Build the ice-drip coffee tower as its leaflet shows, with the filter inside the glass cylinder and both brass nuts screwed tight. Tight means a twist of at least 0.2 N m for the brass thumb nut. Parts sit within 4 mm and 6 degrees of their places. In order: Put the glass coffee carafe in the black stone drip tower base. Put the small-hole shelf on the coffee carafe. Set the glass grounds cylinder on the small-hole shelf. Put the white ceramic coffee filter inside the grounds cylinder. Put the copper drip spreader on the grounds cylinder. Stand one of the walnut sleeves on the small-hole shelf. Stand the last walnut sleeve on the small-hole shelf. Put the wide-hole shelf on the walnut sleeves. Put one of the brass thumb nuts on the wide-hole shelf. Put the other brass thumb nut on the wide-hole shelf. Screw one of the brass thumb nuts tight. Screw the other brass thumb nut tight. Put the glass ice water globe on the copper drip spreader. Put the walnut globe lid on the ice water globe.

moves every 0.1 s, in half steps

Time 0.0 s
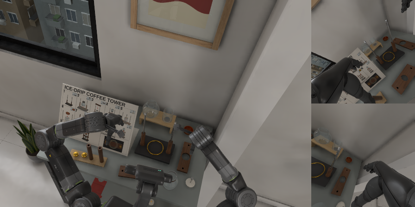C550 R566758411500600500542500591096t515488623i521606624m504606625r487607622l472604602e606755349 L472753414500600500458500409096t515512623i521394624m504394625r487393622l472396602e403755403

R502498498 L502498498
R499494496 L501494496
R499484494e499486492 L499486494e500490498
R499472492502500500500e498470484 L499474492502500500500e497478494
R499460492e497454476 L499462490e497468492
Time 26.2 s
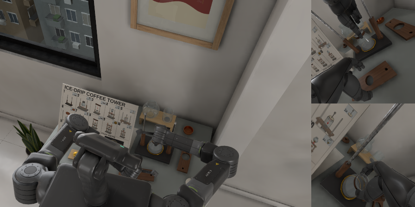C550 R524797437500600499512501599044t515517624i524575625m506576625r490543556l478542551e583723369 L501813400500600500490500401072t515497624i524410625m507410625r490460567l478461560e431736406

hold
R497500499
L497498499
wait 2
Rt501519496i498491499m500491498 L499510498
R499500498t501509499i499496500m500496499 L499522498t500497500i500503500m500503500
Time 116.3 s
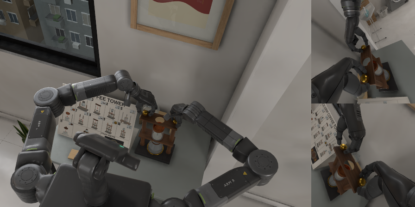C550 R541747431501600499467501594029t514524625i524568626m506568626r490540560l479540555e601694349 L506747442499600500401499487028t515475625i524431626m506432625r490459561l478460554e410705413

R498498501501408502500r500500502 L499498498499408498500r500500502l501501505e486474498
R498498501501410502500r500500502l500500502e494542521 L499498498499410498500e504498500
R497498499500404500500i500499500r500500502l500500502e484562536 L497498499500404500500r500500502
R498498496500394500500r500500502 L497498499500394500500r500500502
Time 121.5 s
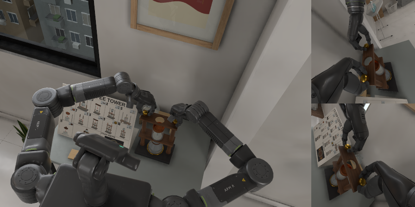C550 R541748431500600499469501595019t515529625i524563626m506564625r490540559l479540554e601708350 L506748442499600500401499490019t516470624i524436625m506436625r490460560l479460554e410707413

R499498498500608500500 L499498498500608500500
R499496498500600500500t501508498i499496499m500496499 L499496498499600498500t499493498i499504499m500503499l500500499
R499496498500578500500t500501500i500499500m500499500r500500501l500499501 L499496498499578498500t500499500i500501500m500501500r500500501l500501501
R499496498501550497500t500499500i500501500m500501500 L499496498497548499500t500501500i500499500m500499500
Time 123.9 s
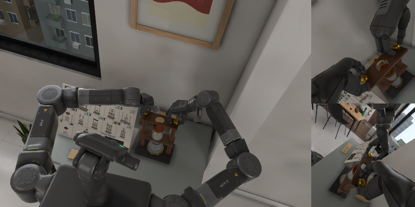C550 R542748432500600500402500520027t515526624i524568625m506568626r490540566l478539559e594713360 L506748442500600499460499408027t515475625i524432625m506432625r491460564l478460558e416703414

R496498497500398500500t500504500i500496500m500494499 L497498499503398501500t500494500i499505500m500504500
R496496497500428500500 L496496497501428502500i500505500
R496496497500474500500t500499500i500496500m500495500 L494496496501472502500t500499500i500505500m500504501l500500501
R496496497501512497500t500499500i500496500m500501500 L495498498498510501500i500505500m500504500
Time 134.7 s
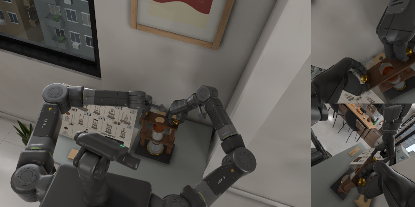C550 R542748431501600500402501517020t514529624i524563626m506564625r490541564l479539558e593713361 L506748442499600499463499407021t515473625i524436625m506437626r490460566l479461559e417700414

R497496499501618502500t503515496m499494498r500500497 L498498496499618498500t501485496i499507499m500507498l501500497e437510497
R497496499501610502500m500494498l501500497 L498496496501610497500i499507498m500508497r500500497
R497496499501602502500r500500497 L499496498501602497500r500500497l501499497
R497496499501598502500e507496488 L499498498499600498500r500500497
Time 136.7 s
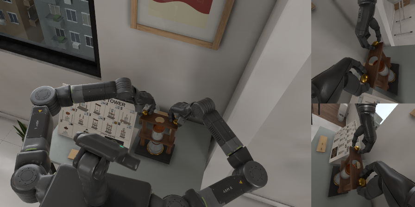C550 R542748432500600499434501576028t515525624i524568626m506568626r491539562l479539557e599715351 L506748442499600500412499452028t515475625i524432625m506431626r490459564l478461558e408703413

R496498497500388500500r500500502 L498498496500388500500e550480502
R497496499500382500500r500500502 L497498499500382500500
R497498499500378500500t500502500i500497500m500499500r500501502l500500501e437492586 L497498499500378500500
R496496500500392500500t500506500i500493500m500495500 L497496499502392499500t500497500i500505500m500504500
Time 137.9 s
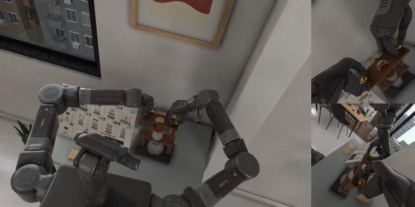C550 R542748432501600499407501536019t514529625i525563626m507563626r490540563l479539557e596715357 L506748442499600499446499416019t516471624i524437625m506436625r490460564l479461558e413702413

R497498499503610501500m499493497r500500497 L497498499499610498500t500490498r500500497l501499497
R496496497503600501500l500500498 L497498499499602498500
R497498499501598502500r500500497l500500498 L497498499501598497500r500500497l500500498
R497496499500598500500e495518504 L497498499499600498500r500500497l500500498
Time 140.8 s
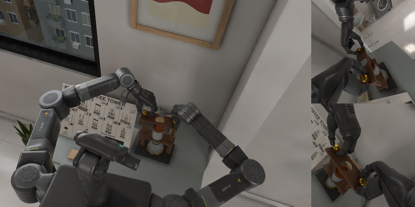C550 R541748431500600499493501600027t515525624i523568625m506568626r490540566l479539559e598716353 L506748442499600500401499514027t515475624i524432626m506432625r490460566l479461560e415710413

R497496499501398502500 L496496497499398498500
R498496501501400502500 L499496498499402498500e472476498
R498498501501402502500 L499498498501402497500
R498498501501400502500 L499498498501398497500
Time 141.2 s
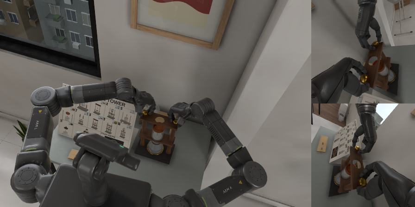C550 R541748431500600499428501570027t515525624i523568625m506568626r490540566l479539559e599716351 L506748442499600500417499445027t515475624i524432626m506432625r490460566l479461560e408705413

R497498499501392502500 L499498498500392500500
R496496497500386500500 L499496498500388500500
R496498497500378500500e444492581 L497496499500380500500
R496496497502382499500t500503500i500498500m501496499 L497498499502380499500t500497500i500504500m500503500
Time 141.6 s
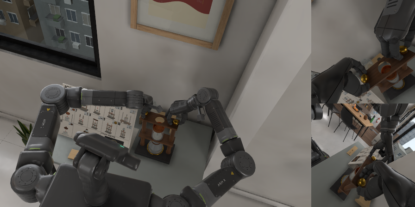C550 R541748431500600499400500504027t515525624i523568625m506568626r490540566l479539559e592717362 L506748442500600499475500403027t515475624i524432626m506432625r490460566l479461560e417701414

R496496497502406499500t500504500i500496500m501494499e447478566 L496498500500404500500t500495500i500506500m500505500
R496496497500442500500t500504500m500495500 L496498497501440502500
R498498496499486498500t500499500i500496500m500496500 L496496497501484502500t500501500i500506500m500505500e519494498
R497498499499526498500i500496500m500501500 L496496497501524502500t500498500i499502500m500501500
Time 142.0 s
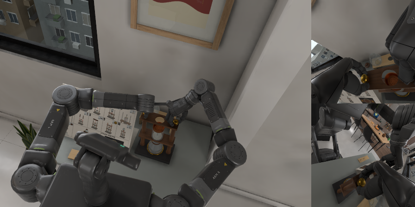C550 R541748431500600500404500473022t515526625i523563625m506563626r490540566l479539559e585714370 L506748442500600501507501400021t514474625i525438626m506437626r490460566l479461560e428701413

R499498498501570497500 L497498499498570501500t501493499i499504499m500503499r500500499l500500499
R499498498502604499500t500503499i500501500m500498499 L498500496498604501500t502487497i498505498m500504498r500500497l500500497e416510505
R499498498502622499500t500509499i500498499m500495499r500500499l500500499e565502413 L498498496500622500500t501485496i499507497m500505497l501500497
R499498498501622502500t501513497i499496498m499493498r500500497l501500497 L496498497500622500500r500500497e426508498
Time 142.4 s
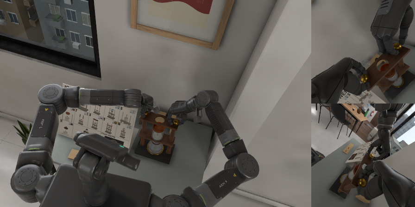C550 R541748431501600500407501536021t514527624i524563625m507564626r490541565l479539559e594716359 L506748442499600500446499416019t515471624i524437626m507437625r490460564l479461557e415701414

R499496498501614502500t501513497i499494498m499492497 L497498499499614498500t500488496i499508497m499506497r500500497l501499497
R499498498501606502500m499491497r500500497 L497498499499606498500t500488497
R497496499502600499500r499500497l501500498 L497496499499600498500m500506498r500500497
R497496499502598499500t502511497l500500498e504504494 L497496499499600498500r500500497l500500498
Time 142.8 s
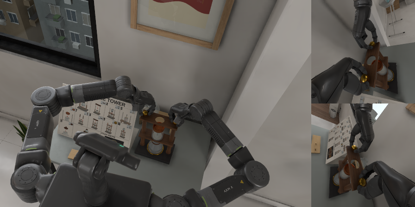C550 R541748431500600499450501586019t515529624i524563625m506563626r490540561l479539556e600713350 L506748442499600500405499469019t515471624i524437625m506437625r490460560l479460554e408705413

R499498498502598499500r500500497l500500498e489526514 L499496498499598498500
R499498498500606500500r500501497l500500498 L499496498499606498500r500499497l500500498
R499496498500614500500t501510498m500492497r500500498 L498496496499612498500t500489497m499505498
R499496498502600499500t500504499i500497499m500496499r499500500 L498498496499600498500t500495499i499503499m500502499r500500499
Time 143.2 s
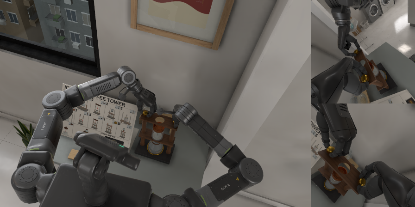C550 R541748431499600499516501599019t515528624i524563625m506563626r490541559l479539553e597717354 L506748442499600500407499536019t515471624i524437625m506437625r490459557l479460552e418710413

R498496496501574497500t499500500i499500500m500501500r500500502l500500501 L498496496499574498500t500501500i500499500m500499500r500501501l500500501
R498496496499530498500t500499500i500501500r500500502 L498496496500530500500
R498496496499492498500t500499500i500502500m500502500 L496496497500492500500t500501500i500498500m500498500
R498498496500448500500t500498500i500502500m500502500 L496498497500448500500t500501500i500498500m500498500r500500501
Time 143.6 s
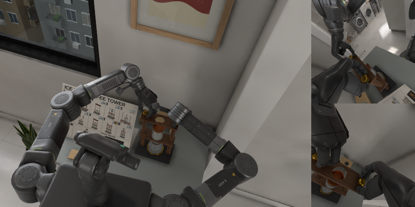C550 R542748431500600500534500594023t515527624i524564625m506565626r490540560l478539555e594717359 L506748442500600500415500553023t516473625i524435625m506435625r490460559l479460553e426711413

R496498497500414500500 L496498497500414500500t500502500i500497500m500497500e420496505
R497498499500396500500 L496498497500398500500
R497496499500394500500t500501500e525490459 L497498499502396499500
R497498499501398502500 L497498499501400497500i500499500r500500502l500500502
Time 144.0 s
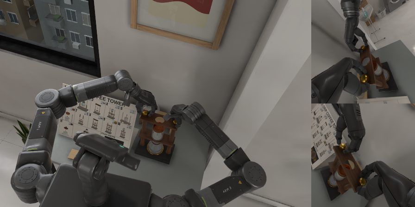C550 R542748431501600499476501597026t515526624i524566625m506567626r490540560l478539555e599716351 L506748442499600500400499497027t516475625i524433625m506432625r490460559l479460553e411708413

R497496499501402502500 L499498498499402498500r500499504l501501503e472476498
R497498499501402502500 L499496498499402498500t499500500l501502503
R497498499501398502500 L499498498499398498500r500499503l501501503
R497498499501392502500t500499500i500501500m500502499r500500502l500500502 L499496498502392499500i499500500r500500502l500500502
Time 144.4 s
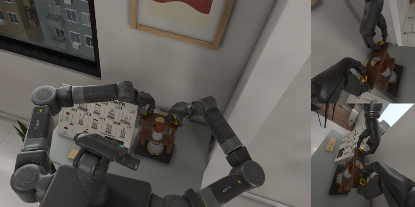C550 R542748431500600499418501557025t515527624i524566625m506567626r490540560l478539555e598717352 L506748442500600499427500432028t515475625i524432625m506432625r491460564l479462557e409704413

R497498499502386499500l500500503 L497498499500384500500t500499500r500500502
R497498499502380499500l501500502e444494581 L497496499500380500500r499500502l500500501
R497496499500382500500t500503500i500497500m500496500r500500504l501500503e436480584 L497498499500382500500t500495500i500504500m500503500l500500502
R496496497500406500500t500505500i500496500 L497498499502406499500t500494500i500505500m500505500
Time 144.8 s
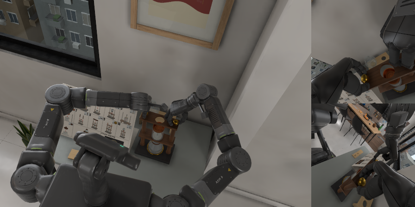C550 R542748431500600500400500495026t515526624i524567625m506568625r490540563l479539557e589717365 L506748442501600499484500401026t515474625i523433625m506433625r490460565l479461559e421701414

R496496497500442500500i500496500m500495500l500500502 L496498497501440502500t500497500i500505500
R496498497500486500500t500499500i500496500m500495500 L495496498501484502500t500500499i500505500m500505500
R495498498499524498500i500495500m501500500 L496498497499524503500t501499499i500503500m500501500
R497498499501570497500t499502500i499500500m501500500e544502450 L497498499498570501500t501492498i500503499m500502499l500499499e439500507
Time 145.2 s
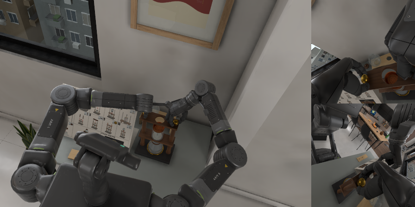C550 R541748431500600500402500481022t515525625i524562626m506564626r490540566l479539559e585716369 L506748442500600500498500400021t515474625i524437626m506437626r490460566l479461560e426701413

R499498498501604497500t500509498i499499499m500498499 L498498496498604501500t501486497i499504498m500504498r500500497l500499498
R501498497502620499500t501515497i499497499m499495498r500500497l501500497 L496498497500620500500t501483496i499506498m500506498l501500497
R499498498501622502500t503515496i499494498m499493497 L496498497499622498500l501499497e421512498
R497496499501614502500i499493498r500500497 L497498499499614498500t500486496m499506497r500500497
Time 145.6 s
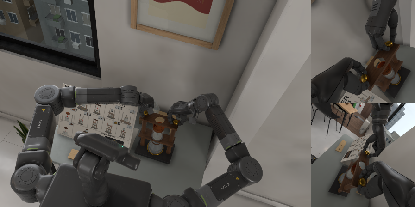C550 R542748431501600499410501544020t514529624i524563626m506564625r490540564l479539557e597716356 L506748442499600500438499422019t516470624i524436626m507436626r490460563l479461557e412702413

R497496499501606502500m500492497r500500497l501500497 L497496499499606498500i499508498m499507497l501499498
R497496499502600499500 L499498498499600498500r500500497l500500498
R497496499502598499500r500500497e502504495 L497498499499598498500
R496496497502598499500m500493498r500500497l500500498e490524512 L499498498501598497500r500499497l500500498
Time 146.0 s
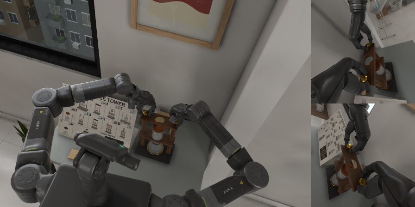C550 R542748431501600499457501590019t515529624i524563625m506563625r490540560l479539555e600714350 L506748442499600499403499476019t515471624i524437626m506437625r490460560l479460554e409707413

R496496497500606500500 L497496499501606497500
R497496499500614500500t501512497m500494498l500500498 L499496498500614500500t499488497i499507498m500506498
R497496499500600500500t500505499i500497499m500497499l501500500 L498498496500600500500t500495499i499503499m500502499r500501500
R497496499502574499500t500499500i499500500m500500499r500500501l500500501 L498496496500574500500t500501500i500499500m500499500r500501501l500500501
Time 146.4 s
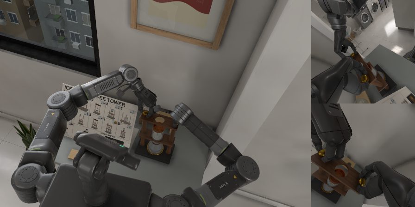C550 R542748431499600500529500596020t515528625i524563625m506564626r491540558l479539553e595718357 L506748442500600499412500548020t515472625i524437626m506437625r490459559l478460553e422711413

R498496496499530498500i500501500m500501500 L496498497502530499500
R498496496499492498500t501499500i500502500m500502500l500500501 L496496497500492500500t500501500i500498500m500498500
R498498496499450498500t501499500i500503500m500502500 L497498499501448502500t500501500i500497500m500497500
R496498497500414500500t500498500m500502500 L497498499501414502500t500502500i500497500m500497500
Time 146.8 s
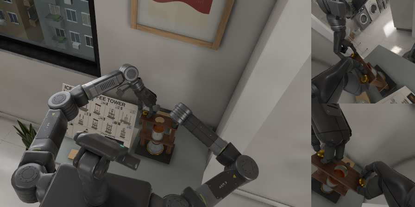C550 R542748431500600500519500598025t516526625i524566626m506566625r491540559l479539554e595718358 L506748442499600500408499538025t516474625i524434626m506434625r490460559l478460554e423711413

R496498497500396500500m500502500 L497500499502396499500e412486503
R497496499500394500500t500499500i500502500r500500502l500500502e526486458 L496498497501396497500i500498500r500500502l500500501
R497498499501398502500i500501500 L496496497501400497500t499500500l501501503
R500498500501400502500r500501503 L496496497499402498500l501501504e472480498
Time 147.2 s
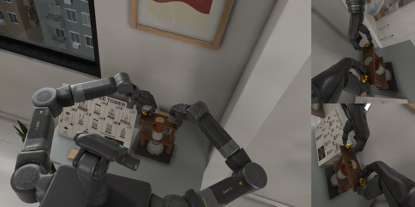C550 R541748431501600499461501592028t515525625i524568626m506568626r491540561l479539555e600716350 L506748442499600500402499481028t516475625i524432626m506433625r490460561l478460555e409707413

R498498501501402502500r499501503l500500502 L499498498499402498500m501499500r500500502l501501504
R498498501501400502500r499501503 L499498498499398498500i500501500r500500502l500500502
R497498499500394500500r500500502l500500502 L500496500500392500500r500500502l500500502
R498496496500386500500r500500502 L497498499500386500500r500500502
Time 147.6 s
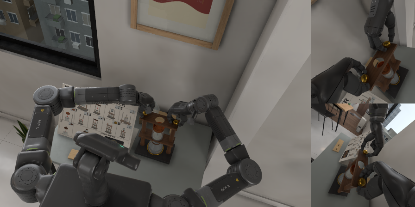C550 R542748431500600499409501542028t515525625i523568626m506568625r490541564l478539558e597718355 L506748442500600499440499420028t515475625i524432626m507432625r490460564l478461559e410703413

R496496497500378500500l501500502e444492581 L497498499500378500500r500500502e582480500
R496496497501382502500t500504500i500496500m500496500 L497498499502382499500t500495500i500505500m500503500r500500502
R496498497500406500500t500506500i500494500m500495500 L497496499503406501500t500493500i500507500m500505500
R496498497500438500500i500494500m500494500e460484546 L496496497501436502500t500498500i499507500m500505500
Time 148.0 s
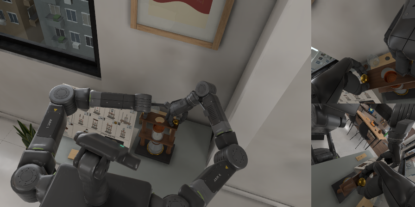C550 R542748431499600500403499475022t516527625i524564626m506564626r490541566l479539559e586717368 L506748442501600500503500400022t514473625i524437626m507435625r490460566l478461560e425701413

R496498497501468497500t499500500i500494500m500497500 Li499507499m500505500
Rm500500499 L496498497498488501500i499502499m500503500
Rt499508498i500497499m500497499 L496498497t502490498i499504499m500502499
Rt500514497i499496498m500495498r500500498l500500498 Lt502485496i499506498m499503498r500500497l501500498
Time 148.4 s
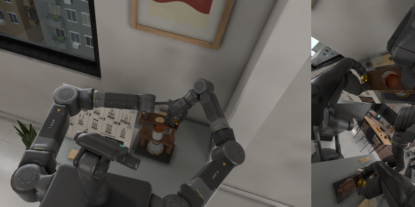C550 R541748431500600500406500466021t515527625i524561626m506563625r490541566l479539559e584715371 L506748442500600500513500401020t514472625i524438626m507436626r490460566l478461560e429701413

Rr500500497 Lt502482495i499509497m499505497
R498498501500510500500t501512497l501500497 L496498497500508500500r500500497l501500497
R498496501500526500500r500500497l501501497 L496498497501524502500t502485496m500506498r500500497l501500497
R498496501500556500500r500500497 L496498497500554500500e453494505
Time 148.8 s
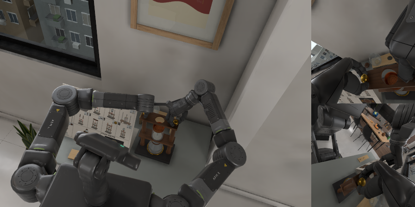C550 R542748431500600500403500476019t515528625i524563626m506563626r490541562l479540556e585715370 L506748442500600500503500400018t514471625i525438626m506437625r490460562l479461556e428701413

R498498501500590500500l500500498 L497498499500590500500t501485496r500500497l500500498
R497498499500614500500i499494498r500500497l500500498 L496498497500614500500r500500497l500500498
R497496499500622500500t501511497m500494498l500500498 L496498497500624500500
R497496499500618500500t501513496i499493498m500493497r500501497l500501498 L496498497499620498500r500499497l500499498e432512497
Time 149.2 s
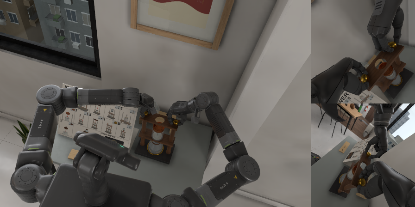C550 R541748431501600499411501545019t516528625i524562625m506563626r490541559l479540553e595717357 L506748442499600500437499422018t514471625i525438626m506436625r490460559l479461554e413702413

R500496500503608501500t501514496i499493498l500501498e536482445 L497498499499608498500
R499496498503602501500r500501498 L497496499499602498500
R499496498500600500500r500501498l500501499e511494481 L497498499499600498500t501486496i498510497r499499499l500499499
R497498499500598500500e494524505 L497498499499598498500
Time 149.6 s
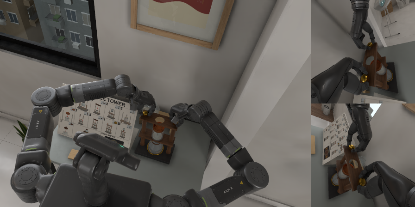C550 R542748431500600500450500587019t516529624i524562626m507563625r490542557l478541551e600714350 L506748442499600500405499469018t514471625i525438626m506436625r490459557l479460552e408705413

R498496501500600500500e481534525 L496498497499600498500
R500496500500606500500 L498498496500604500500r500498499l500499499e565518502
R499496498500606500500t501510497i499494498m499494498r500501500 L498498496499604498500t500489497i498507498m500505498r500499499
R499496498502586499500t500504499i500498499m500498499 L498498496499586498500t500496499i499502499m500502499r501500500
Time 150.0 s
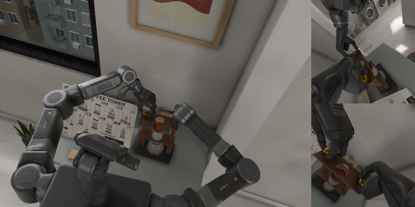C550 R542748432499600500522500598019t516528624i524562625m506563625r490543556l478541551e596719356 L506748442500600500409500541019t514471625i525438626m506436625r490458556l478458551e419709414

R499496498502558499500t500499500i500501500m500501500r500499500 L498496496499558498500t500501500i500499500m500499500r500501501l500501501
R499496498499516498500t500499500i500502500m500502500r500499500 L498496496500518500500t500501500i500498500m500498500
R496496497499480498500t500499500i500503500m500503500 L498496496501480502500t500501500i500498500m500498500e480496501
R496498497499436498500t500499500i500503500m500503500 L497498499501438502500t500501500i500497500m500497500
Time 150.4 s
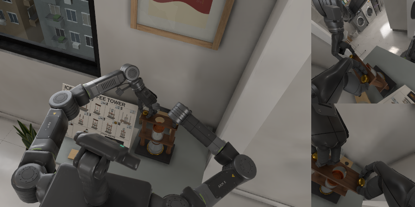C550 R542748432500600500528500596024t515526625i525565625m507566625r490542556l478541551e593719359 L506748442500600500412500547023t514474625i525435626m506434625r490459557l478459552e424710413

R496498497500406500500t500498500i500503500m500503500 L497498499501408502500t500503500i500496500m500497500e417484503
R499498498500394500500 L497498499501394497500
R497498499501396502500t500499500i499502500r500500503l500499501e523486464 L498496496501396497500t500501500i500497500r500501502l501500501
R497496499501400502500t500501500r500499504l501498505 L496496497501400497500t501500500i500499500r500502503l500500503
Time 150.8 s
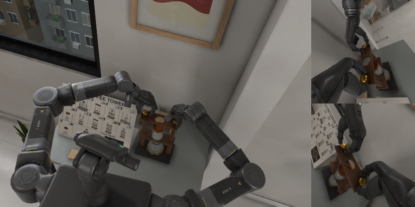C550 R542748431501600499464501593028t515524625i524568625m507568625r491542558l478541552e599718351 L506748442499600500401499484029t514476625i525431626m506432625r490459558l478459553e410705413

R497498499501402502500r500497505 L497498499499404498500t501499500i499500500r500501506l501501503e479466497
R497498499501404502500r500499506l500499503 L497500499499404498500r500500504e500498500
R497498499501402502500l500500502 L499498498499402498500r500500503l500500502
R497496499500394500500r499501503l500500502 L499496498500394500500r500500502l500500502
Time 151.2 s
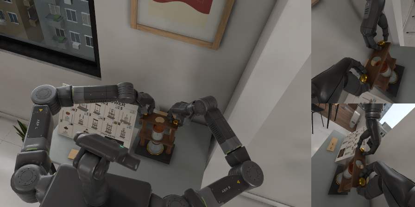C550 R542748431500600500416501554027t515526625i524568625m507568625r491540564l479539556e598718353 L506748442500600500429500429028t515475625i524432626m506432625r490460563l478460556e409702413

R497498499500386500500r499500502 L499496498500386500500r500500502
R496498500500380500500l500500502e442486582 L499498498500378500500r500500502l500500502
R496498497500386500500t500505500i500496500m500495500r500500501l500500502 L497498499502384499500t500494500i500506500m500505500r500500502l501501503
R496496497500412500500t500506500i500495500 L497498499501410502500t500493500i500507500
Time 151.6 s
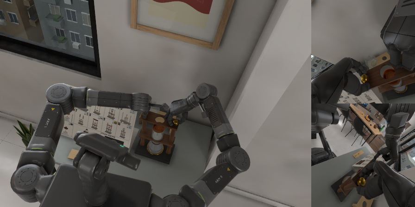C550 R542748431500600500401500484024t515527625i524566625m507566625r490540566l478539559e588717366 L506748442501600500495500400024t515473625i524434626m506434625r490460565l478461559e422700413

R496496497500450500500i500495500m500495500 L496498497501448502500i500507500m500505500
R497496499500494500500t499500500i500495500m500500499 L496498497499492503500t501499499i500507499m500505500
R497498499501534497500t499504498i500499499m500498499 L496498497498534501500t502493498i499504499m500502499
R499498498501578497500t499510497i499497499m500496499r500500499l501500499 L496500497498578501500t503488497i499505498m500504498r500499498l500500498e434500506
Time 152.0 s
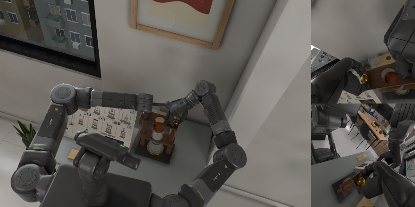C550 R542748432500600500401500484021t515528625i524564625m507564625r490540566l478539559e585717369 L506748442500600500495500400020t515472625i524438626m506437626r490460566l479461560e426700413

R499498498501608497500t500513497i499497499m500495499r500500497l501500497 L496500495500608500500t502483495i498507497m500505497r500500497l501500497
R499498498500622500500i499495499 L496498497500622500500t501484496
R497498499501620502500t502513497i499494498m499494497r500500497e553492425 L496498497500622500500r500500497l501499497e428512497
R497498499501612502500t503514496i499493498m499493497r500500497l501500498 L497498499499614498500t500487496i499509497m500507497r500500497
